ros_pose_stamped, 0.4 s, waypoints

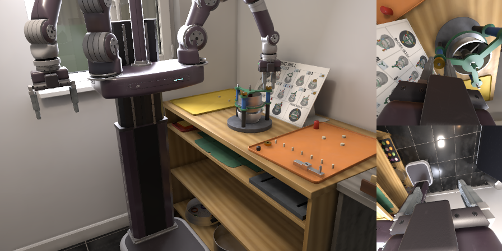R 273 -389 300, 0 0 -100, 0 -100 0, 94. L 124 558 193, 1 0 -100, -53 -85 -1, 29. Base. Camera 1229 -448 572, -83 42 -36, 47 88 -5
right_pose: {position: {x: 0.2732, y: -0.3890, z: 0.2999}, orientation: {x: -1.000, y: 0.000, z: 0.001, w: 0.000}}
right_gripper: {position: 0.0940}
left_pose: {position: {x: 0.1244, y: 0.5582, z: 0.1930}, orientation: {x: -0.961, y: 0.277, z: -0.004, w: 0.004}}
left_gripper: {position: 0.0293}
base: {forward: 0.0000, left: 0.0000, turn_left: 0.000}

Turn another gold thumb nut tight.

right_pose: {position: {x: 0.2731, y: -0.3892, z: 0.2999}, orientation: {x: -1.000, y: 0.000, z: 0.001, w: 0.001}}
left_pose: {position: {x: 0.1249, y: 0.5575, z: 0.1932}, orientation: {x: -0.960, y: 0.281, z: 0.000, w: 0.005}}
left_gripper: {position: 0.0401}
